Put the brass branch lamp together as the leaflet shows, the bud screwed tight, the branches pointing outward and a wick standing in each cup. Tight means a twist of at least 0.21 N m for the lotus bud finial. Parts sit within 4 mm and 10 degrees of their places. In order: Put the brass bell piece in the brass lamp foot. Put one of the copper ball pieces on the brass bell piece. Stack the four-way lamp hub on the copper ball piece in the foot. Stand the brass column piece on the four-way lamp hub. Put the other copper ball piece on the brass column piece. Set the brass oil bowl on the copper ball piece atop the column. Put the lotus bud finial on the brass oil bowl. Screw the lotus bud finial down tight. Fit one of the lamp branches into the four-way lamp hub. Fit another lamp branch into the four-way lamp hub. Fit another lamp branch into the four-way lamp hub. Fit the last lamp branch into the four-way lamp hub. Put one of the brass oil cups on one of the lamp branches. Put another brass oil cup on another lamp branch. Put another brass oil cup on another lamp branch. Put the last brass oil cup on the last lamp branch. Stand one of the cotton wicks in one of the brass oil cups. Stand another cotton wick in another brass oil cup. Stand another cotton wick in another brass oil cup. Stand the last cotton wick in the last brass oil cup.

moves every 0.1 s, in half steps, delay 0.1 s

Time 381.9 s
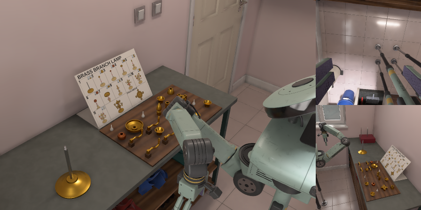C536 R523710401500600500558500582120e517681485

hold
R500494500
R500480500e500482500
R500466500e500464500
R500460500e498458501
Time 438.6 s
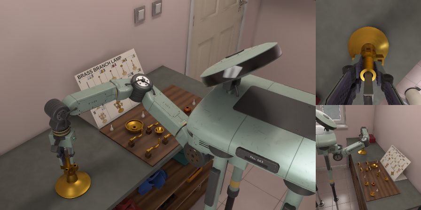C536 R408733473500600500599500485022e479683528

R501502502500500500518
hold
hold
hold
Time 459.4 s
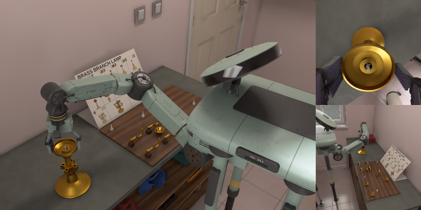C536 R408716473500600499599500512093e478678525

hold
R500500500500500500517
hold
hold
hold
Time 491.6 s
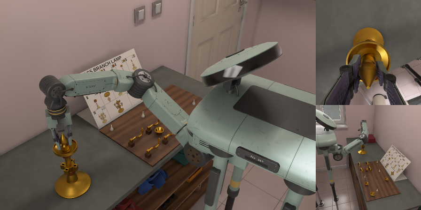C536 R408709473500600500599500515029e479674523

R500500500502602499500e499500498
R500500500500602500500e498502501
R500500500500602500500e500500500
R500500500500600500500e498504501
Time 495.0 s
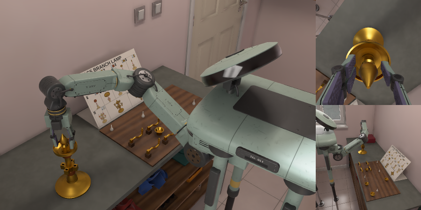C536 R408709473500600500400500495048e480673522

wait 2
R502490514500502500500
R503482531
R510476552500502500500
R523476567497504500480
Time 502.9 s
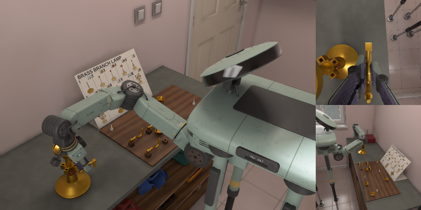C536 R426725453519596523579500438009e466683509

R417526491498438501500e484496459
R423526499500444503500e488502471
R442520502498458504500
R461516504500474503500
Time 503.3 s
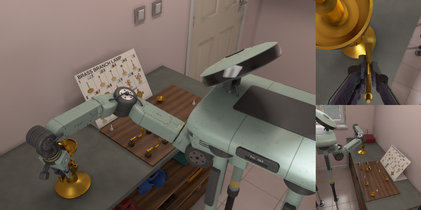C536 R409730450507596528598499478009e462684501

R481508505500488503500
hold
hold
hold
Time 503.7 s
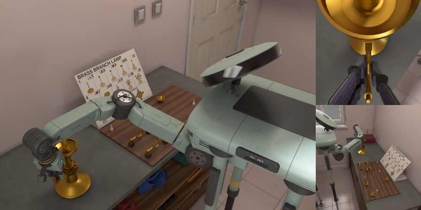C536 R405731451504596528599500486009e462685501

hold
R500500506
R501500510
R502500512
R502500512
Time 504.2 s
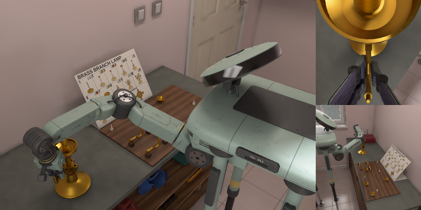C536 R405731452504596528599500486009e463685502

R500500513
R502500512
R502500512
R502500512500502500500
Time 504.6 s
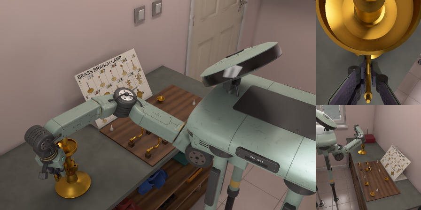C536 R406732455504596528599500486009e463685504

R501502510
R501506507
R500510503
R500512500
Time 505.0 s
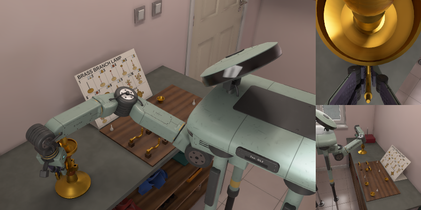C536 R406733457504596528599500485009e464685506

R500512500
R500510500
R500510500
R500510500
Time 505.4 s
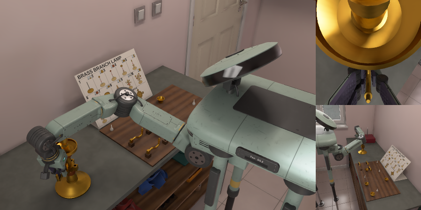C536 R406735457504596528599500485009e463686506

R500510500
R500510500
hold
R500502500
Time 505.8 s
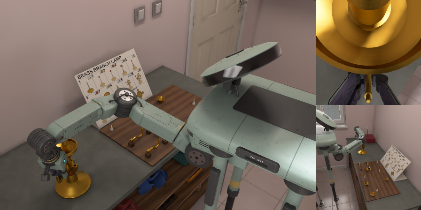C536 R406737457504596528599500485009e463687507

hold
hold
R500502500500500500519
hold
hold
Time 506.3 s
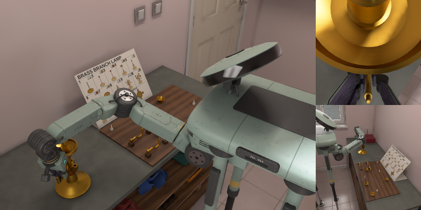C536 R406738457504596528599500485015e463687507

hold
hold
hold
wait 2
R500482494
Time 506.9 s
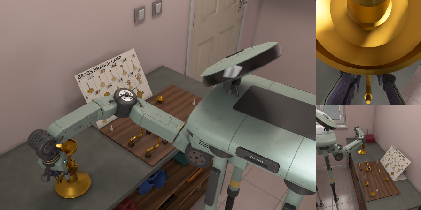C536 R406738457504596528599500485028e463687507

R499464490
R497446484
R497434481
R502414480499500498500
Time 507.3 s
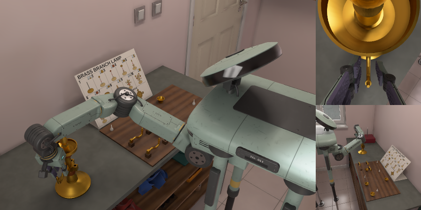C536 R405727454504596528599500485028e463682502

R509402482497502500500
R525408495494504502500e525448492
R543426514491508502500e540448526
R566456541487512503500
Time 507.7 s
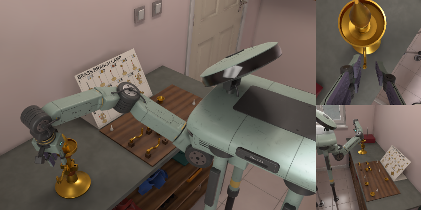C536 R411708452504597524598500482028e469672501

R584486563483514504500
R594514575480516504500
R598530579479518502500
R598542577479518502500
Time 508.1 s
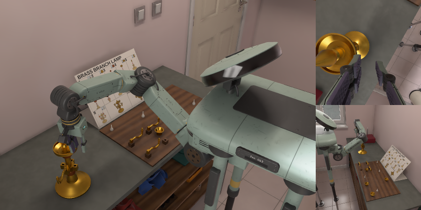C536 R430709468502600510596501471028e486672528

R600548578478518505500
R600554578480518507500
R594554575480518507500
R594556575480518507500
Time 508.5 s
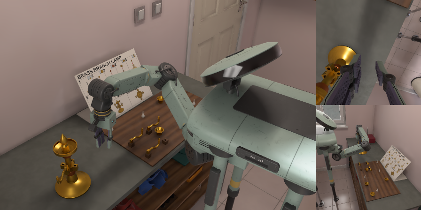C536 R451719484496600494591501458028e511684552

R596558576480518507500
R596558576481518508500
R594558575482518510500
R593556573482518510500
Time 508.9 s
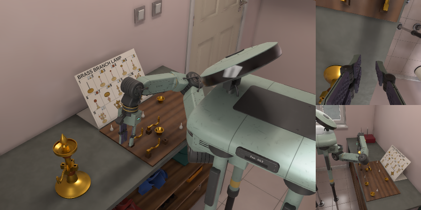C536 R471732501487597481584501446028e546706564

R592556572482516510500
R586554568485516510500e662606453
R574546560486514509500e644578439
R555532543490510506500e598554446
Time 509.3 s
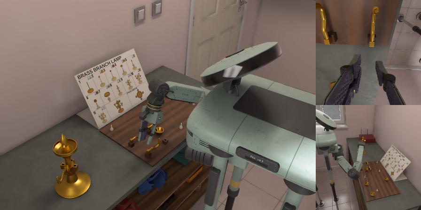C536 R489743516476593471577500437028e580729555

R537522529495506504500
R517512514498502501500
hold
hold
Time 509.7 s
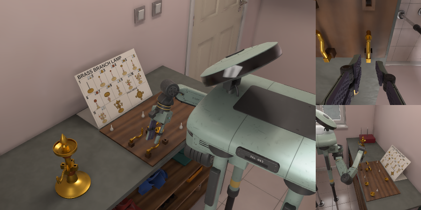C536 R494746520473591469576500434028e588735550

R500500500
R500502500
R500516500
R500532500
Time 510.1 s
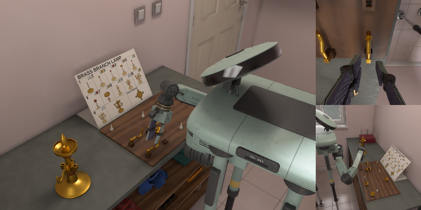C536 R494747520473591469576500434028e588736550

R500548500
R500560500
R500552500
R500532500
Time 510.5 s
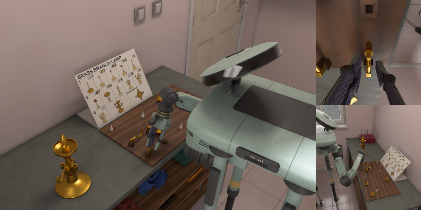C536 R494759520473591469576500435028e590745546

R500514500
R500504500
hold
R500500500500500500472
hold
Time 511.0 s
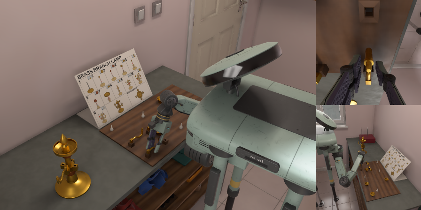C536 R494760520473591469576500435028e590746545

hold
hold
hold
hold
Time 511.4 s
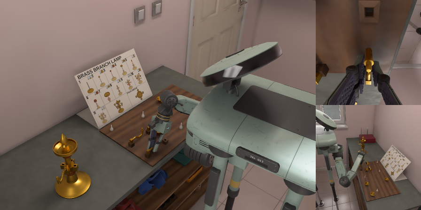C536 R494760520473591469576500435009e590746545

hold
hold
hold
hold
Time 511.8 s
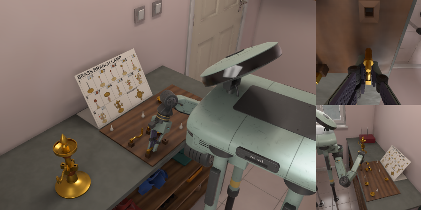C536 R494760520473591469576500435009e590746545

R500484500
R500468500
R493458495500502500500
R481458484500508500500
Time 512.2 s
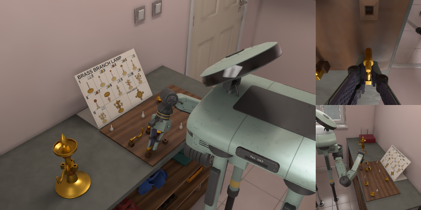C536 R494756520473591470575500434009e589741548

R459458464500520500500
R436460446500530500500
R418460431500538500500
R410464424500544500500
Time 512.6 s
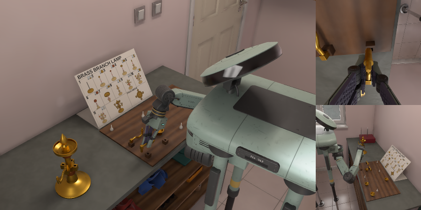C536 R483747511469592475563500422009e576725558

R403464419500548500500
R404466417498546501500
R404468417498546501500
R405470421498546501500
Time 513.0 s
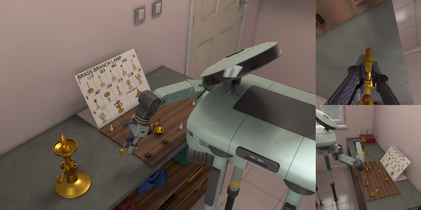C536 R463739493464593488533500406009e544696562

R403470422500546503500e336416460
R400470425500544503500e321466452
R403476435498540501500e336498448
R415482449500534500500e368502446
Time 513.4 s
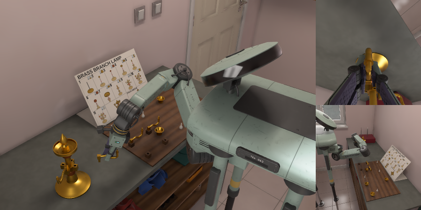C536 R442733476462593500500500400009e508685551

R436490468501522502500e418498459
R453496485501512502500e448510476
R475500498e475516492
hold
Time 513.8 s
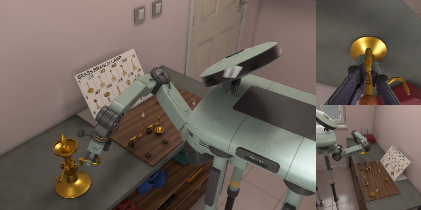C536 R429731469463593506486500401009e495687545

R500500500
hold
hold
R496500501
